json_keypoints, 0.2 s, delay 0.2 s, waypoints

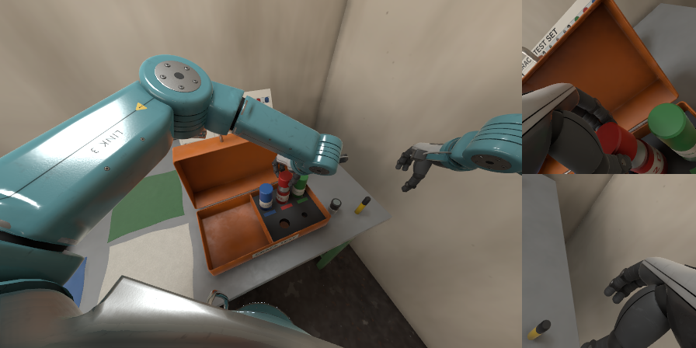R 529 -286 1043, 0 0 -100, 99 -12 0, 66, tips 15 6 124, 21 87 126, 4 88 125. L 503 31 971, 2 2 -100, -69 -72 -3, 35, tips 15 -21 124, 22 -70 125, 4 -71 125. Base. Head 14 49. Camera 129 19 1406, 64 16 -75, 25 -97 0
{"right": {"points": [529.1, -285.9, 1162.5, 486.5, -280.4, 1042.4, 572.3, -290.8, 1042.6], "thumb": [14.8, 5.9, 124.3], "index": [21.5, 87.2, 125.5], "middle": [3.9, 87.5, 125.4]}, "left": {"points": [501.3, 28.6, 1091.2, 484.5, 11.6, 970.5, 522.2, 51.0, 972.0], "thumb": [15.1, -21.0, 124.1], "index": [21.7, -70.5, 125.3], "middle": [3.8, -70.7, 125.3]}, "base": [0.0, 0.0, 0.000], "head": [0.250, 0.848]}

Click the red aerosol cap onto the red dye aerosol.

{"right": {"points": [529.4, -286.2, 1162.5, 486.6, -280.8, 1042.4, 572.8, -291.2, 1042.6], "thumb": [14.7, 6.1, 124.3], "index": [21.5, 86.9, 125.5], "middle": [3.9, 87.7, 125.5]}, "left": {"points": [501.3, 28.6, 1077.2, 489.4, 16.8, 956.7, 517.3, 45.9, 957.8], "thumb": [18.4, -51.9, 113.9], "index": [20.3, -50.7, 119.1], "middle": [4.2, -61.3, 122.0]}, "base": [0.0, 0.4, -0.001]}
